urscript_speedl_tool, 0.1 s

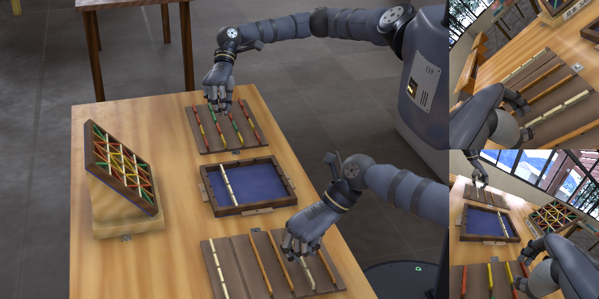R -25 833 1569, 7 94 -33, -41 -28 -87, 23, tips 15 28 124, 24 66 125, 6 67 125, -10 40 66, -22 39 59. L 138 883 1005, -1 100 0, 97 0 25, 23, tips 15 -28 124, 24 -66 126, 6 -65 126, -10 -40 66, -22 -39 59. Base. Camera 929, -2 53 85, 100 3 0

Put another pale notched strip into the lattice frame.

speedl(in_tool([0.000, 0.000, 0.000, 0.00, 0.00, 0.00]), a=5) # right
rq_move(192) # right
set_thumb([0.000, 0.000, 0.000]) # right
set_index([0.000, 0.000, 0.000]) # right
set_middle([0.000, 0.000, 0.000]) # right
set_ring([0.000, 0.000, 0.000]) # right
set_little([0.000, 0.000, 0.000]) # right
speedl(in_tool([-0.001, -0.001, 0.066, -0.07, -0.10, 0.00]), a=5) # left
rq_move(221) # left
set_thumb([0.000, 0.000, 0.000]) # left
set_index([0.000, 0.000, 0.000]) # left
set_middle([0.000, 0.018, 0.001]) # left
set_ring([0.000, 0.000, 0.000]) # left
set_little([0.000, 0.000, 0.000]) # left
set_base([0.000, 0.000, 0.00])
